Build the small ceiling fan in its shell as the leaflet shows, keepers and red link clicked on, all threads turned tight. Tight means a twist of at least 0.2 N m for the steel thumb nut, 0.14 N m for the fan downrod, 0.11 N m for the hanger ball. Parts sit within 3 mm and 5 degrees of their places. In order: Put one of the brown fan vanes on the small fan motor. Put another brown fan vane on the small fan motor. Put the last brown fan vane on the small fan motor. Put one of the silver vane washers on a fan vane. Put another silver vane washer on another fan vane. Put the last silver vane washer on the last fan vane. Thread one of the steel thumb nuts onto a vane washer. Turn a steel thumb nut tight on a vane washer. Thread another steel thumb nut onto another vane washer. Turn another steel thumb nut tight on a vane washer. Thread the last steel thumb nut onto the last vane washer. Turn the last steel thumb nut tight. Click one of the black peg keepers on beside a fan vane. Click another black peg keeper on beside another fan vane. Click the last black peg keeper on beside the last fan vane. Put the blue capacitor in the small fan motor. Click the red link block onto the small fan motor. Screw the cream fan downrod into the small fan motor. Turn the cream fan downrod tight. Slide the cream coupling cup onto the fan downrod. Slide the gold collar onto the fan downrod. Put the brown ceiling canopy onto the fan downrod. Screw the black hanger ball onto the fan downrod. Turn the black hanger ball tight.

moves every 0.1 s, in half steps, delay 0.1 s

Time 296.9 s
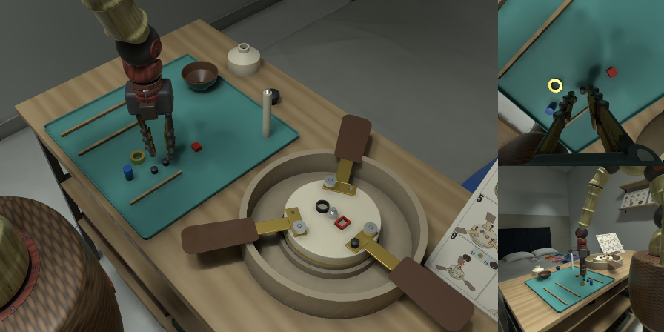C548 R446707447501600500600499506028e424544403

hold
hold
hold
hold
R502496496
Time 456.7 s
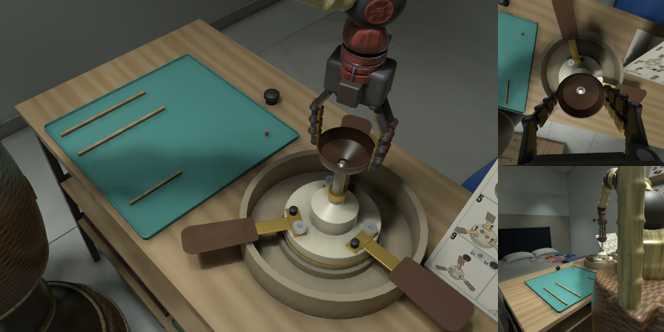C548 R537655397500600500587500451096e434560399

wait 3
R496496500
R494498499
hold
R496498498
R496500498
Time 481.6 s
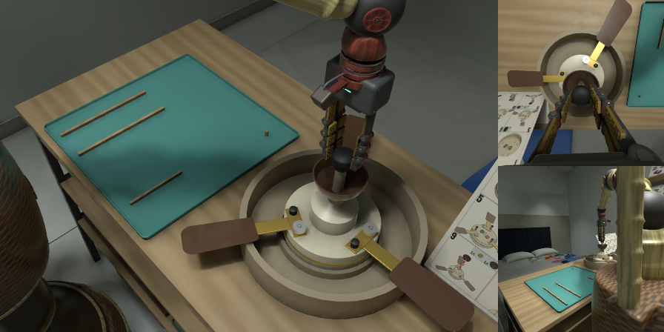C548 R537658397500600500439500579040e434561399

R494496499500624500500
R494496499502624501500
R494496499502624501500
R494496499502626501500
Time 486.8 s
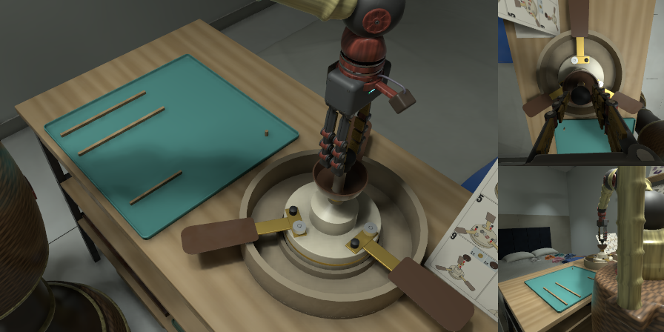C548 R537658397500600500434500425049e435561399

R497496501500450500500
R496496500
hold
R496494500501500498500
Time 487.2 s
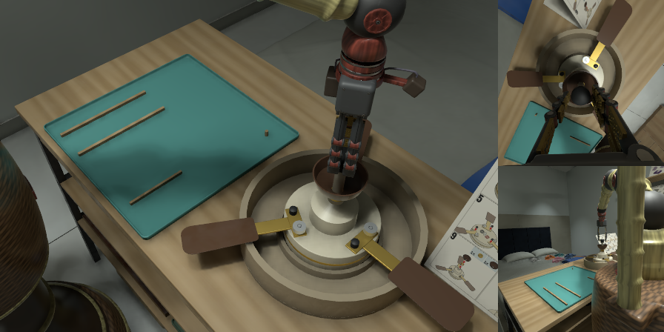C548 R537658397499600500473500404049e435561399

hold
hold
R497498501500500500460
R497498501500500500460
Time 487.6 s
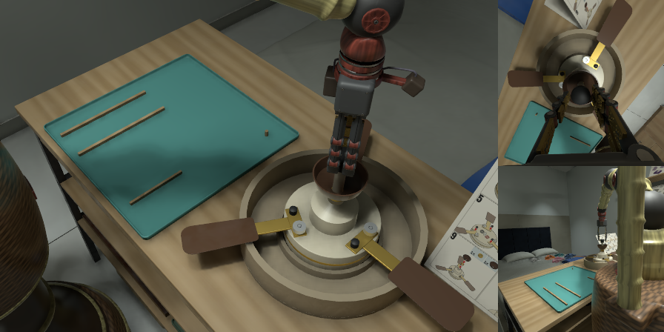C548 R537658397500600500473500404049e434560399

R496496500500500500460
R496494500
R496494500500500500460
R496496500500500500490
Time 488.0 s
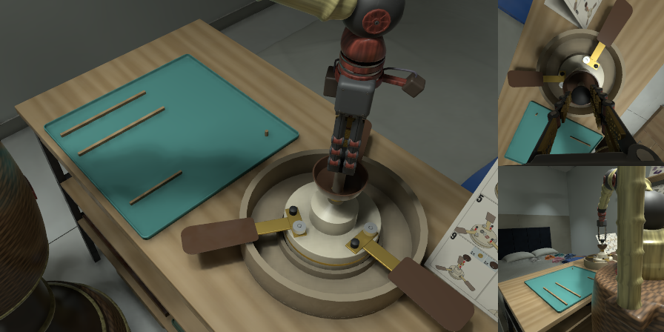C548 R537658397500600500473500404041e434560399

R496496500500500500490
R496496500500500500490
R496496500500526500500
R496496500500574500500
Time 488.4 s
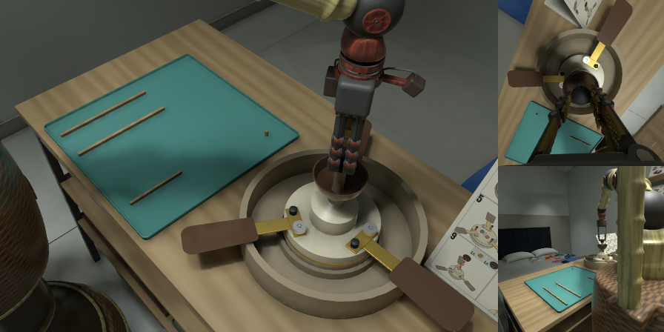C548 R537658397500600500473500404040e435561399

R496496498500610500500
R496496498500622500500
R496496498500624500500
R496496500500624500500
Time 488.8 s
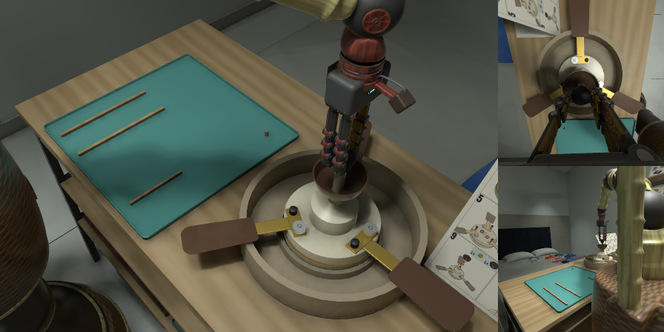C548 R537658397500600500419500441040e434561399

R496496500500624500500
R496496498500624500500
R495496498502624501500
R495496498502624501500
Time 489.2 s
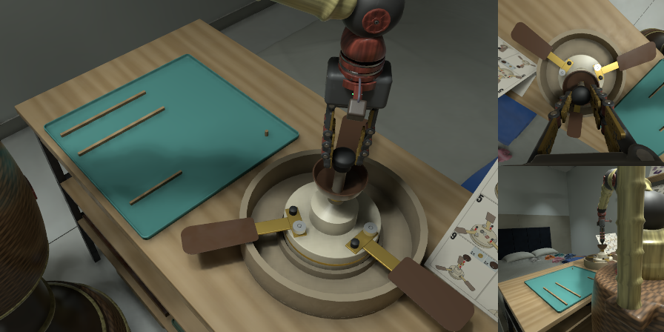C548 R537658397500600500403500526040e434561399

R494496499500624500500
R494496499499624502500
R494496499502624501500
R494496499502624501500
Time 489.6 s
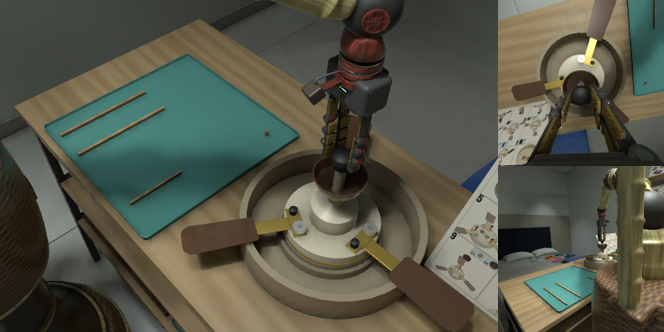C548 R537658397500600500459500591040e434560399

R494496499502624501500
R494496499502624501500
R496496500502624501500
R496496500502624501500
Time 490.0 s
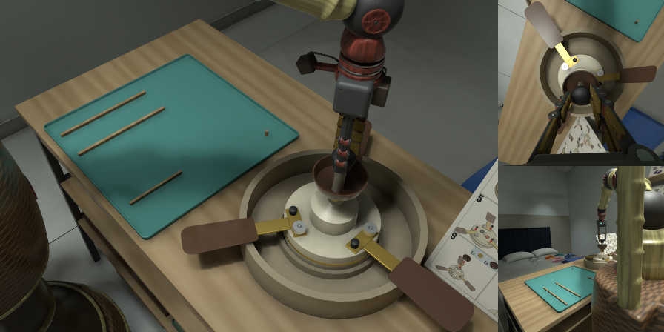C548 R537658397500600500545500590040e434560399

R496496500502624501500
R496496500503624499500
R496496500501624498500
R496496500500624500500
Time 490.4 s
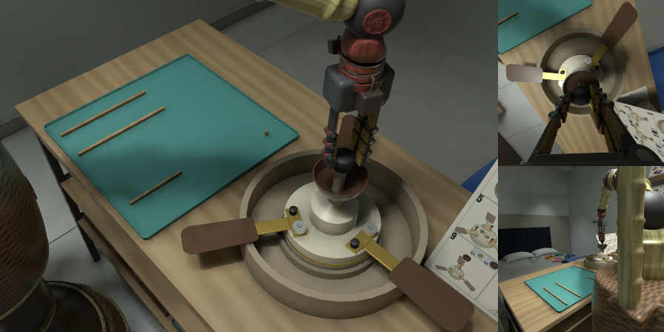C548 R537658397500600500598500522040e435561399

R496496500500624500500
R496496500500624500500
R496496500500624500500
R496496500500624500500
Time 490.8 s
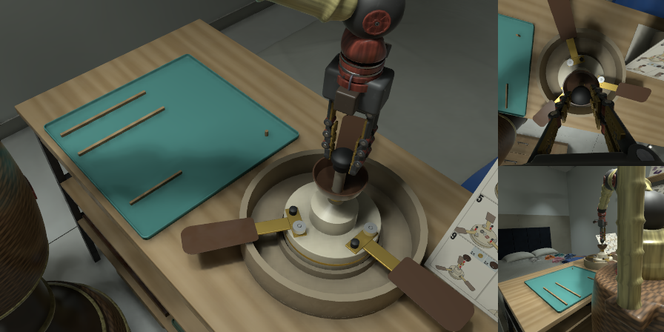C548 R537658397500600500579500438040e435561399

R496496500500596500500
R496496500500550500500
hold
hold
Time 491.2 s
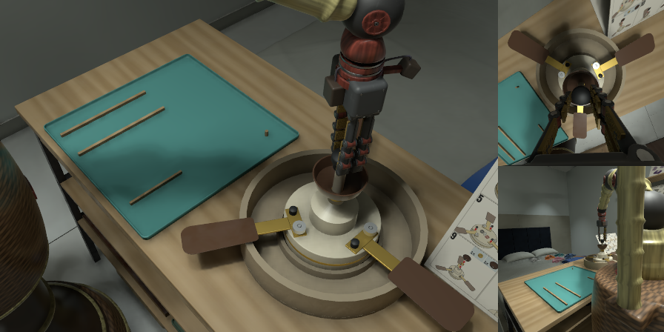C548 R537658397500600500525500403040e435561399

hold
R496496500500500500510
hold
hold
hold
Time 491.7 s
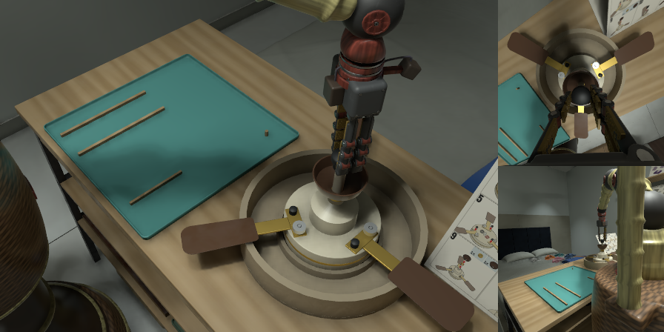C548 R537659397500600500524500403041e435561399

hold
hold
R497496501500474500500
R497494501498430499500
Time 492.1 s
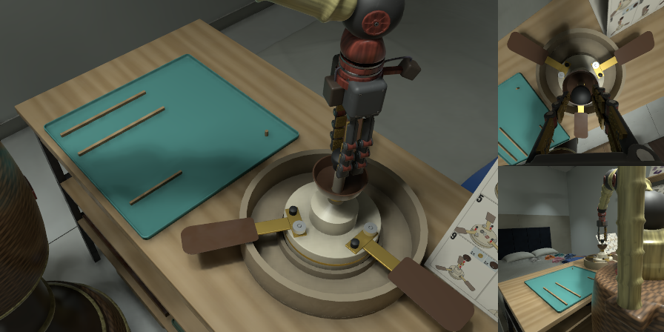C548 R537659397500600500525500403050e435561399

R497494501499396497500
R496494500501384498500
R496496500500384500500
R496498500500384500500
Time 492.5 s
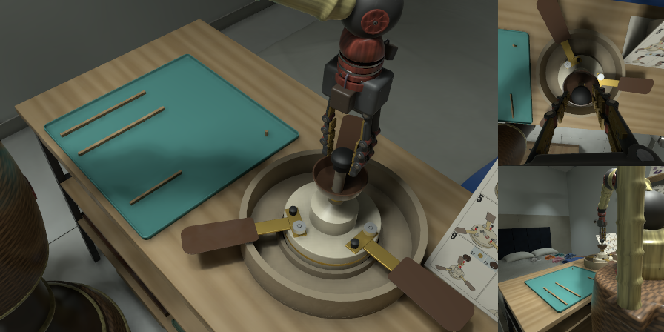C548 R537658397500600500583500444050e434560399

R497498501500384500500
R496496498500382500500
R496494498498382499500
R496494500498384499500
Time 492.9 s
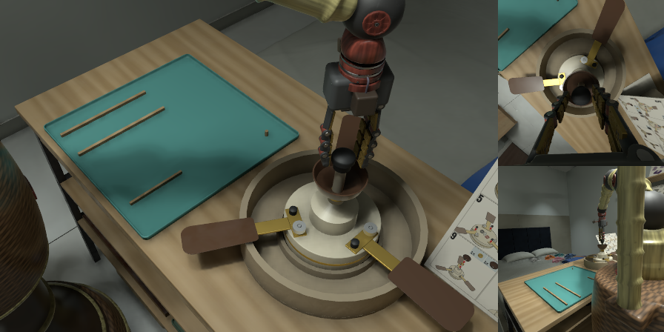C548 R537659397500600500597500524050e435561399

R495496502500408500500
R497496501500452500500
hold
hold
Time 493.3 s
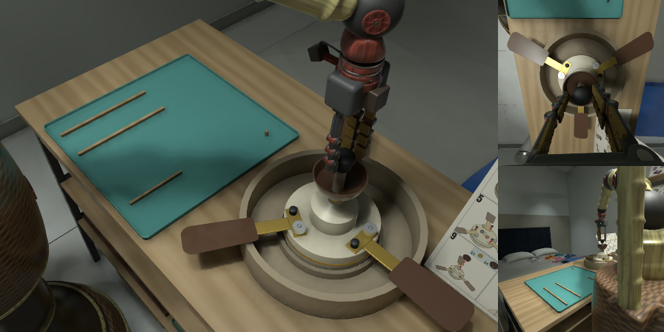C548 R537658397500600500572500570050e435561399

R496496500
R496496500500500500460
R496496500500500500460
R496496500500500500460
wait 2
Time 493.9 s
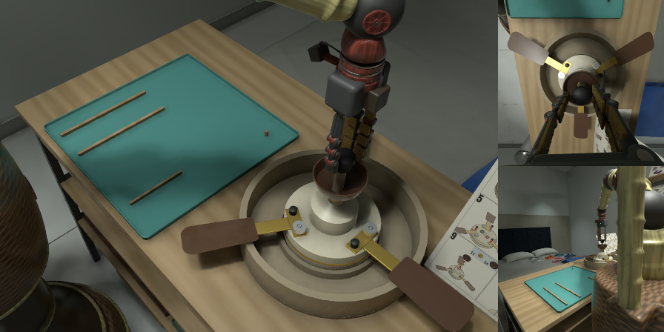C548 R537658397500600500572500570049e435561399

R496496500501500498460
R496496500500500500460
hold
hold
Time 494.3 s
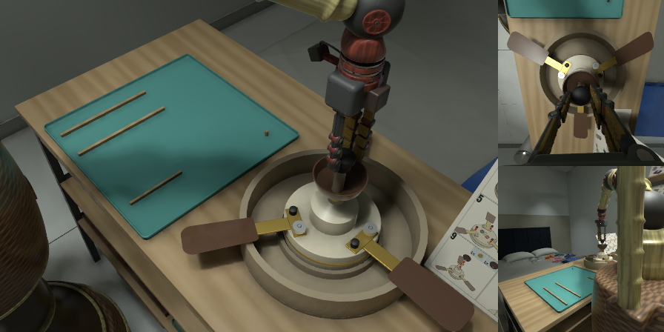C548 R537658397500600500572500570040e435561399

hold
R496496500500524500500
R496496500500564500500
R496496500500596500500
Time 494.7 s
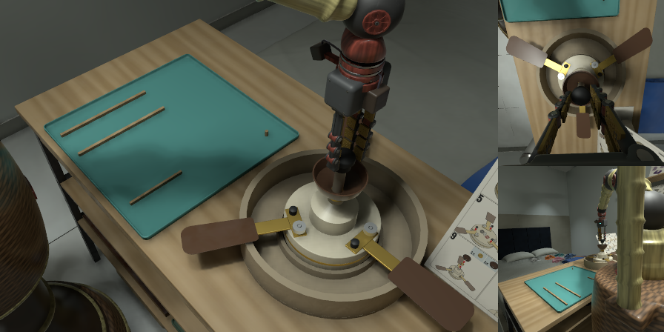C548 R537658397500600500579500561040e435561399

R496496500500606500500
R496496500500608500500
R496496500500608500500
R496496500500608500500
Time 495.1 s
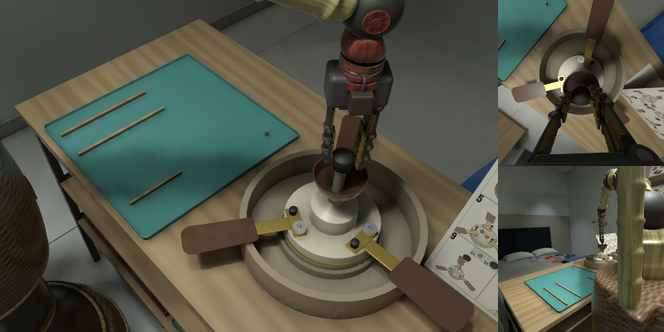C548 R537658397500600500599500490040e435561399

R496496500500608500500
R496496500500584500500
R496496500500544500500
hold
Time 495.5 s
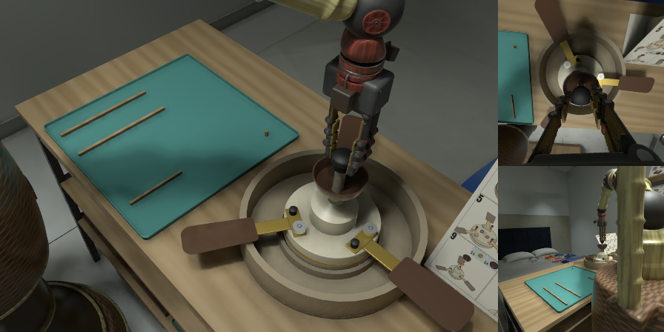C548 R537659397500600500573500432040e435561399

hold
hold
R496496500500504500500
R496496500500508500500
hold
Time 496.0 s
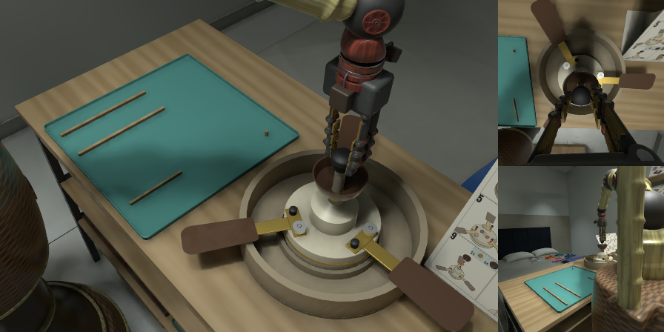C548 R537659397500600500571500430040e435561399

R496496500500504500500
hold
hold
R496496500500502500520
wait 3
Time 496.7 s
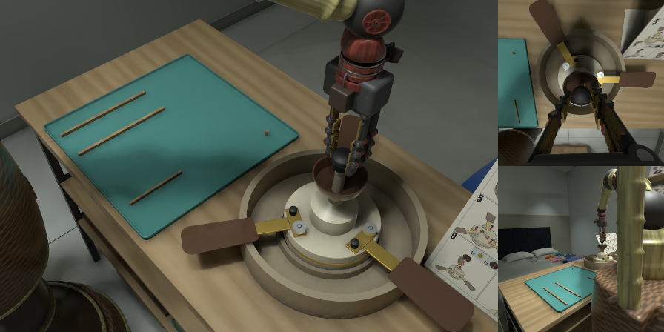C548 R537659397500600500570500428040e435561399

hold
hold
hold
hold
